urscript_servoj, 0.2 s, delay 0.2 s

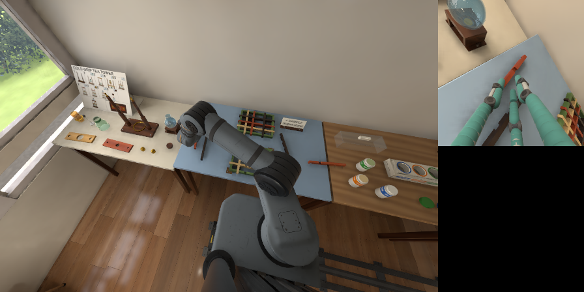R joints -21 -44 75 85 87 -40 72, 570 456 49, 67 13 -73, 72 14 68, 29. Torso joints 838. Base. Camera 6 184 876, 50 11 -86, 22 -98 0
servoj([-0.3696, -0.7697, 1.3157, 1.4897, 1.5175, -0.7001, 1.2585])
rq_move(196)
set_torso([0.838])
set_base([0.000, 0.000, 0.0000])

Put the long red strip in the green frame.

servoj([-0.4048, -0.7306, 1.3955, 1.4059, 1.5166, -0.6963, 1.2493])
rq_move(218)
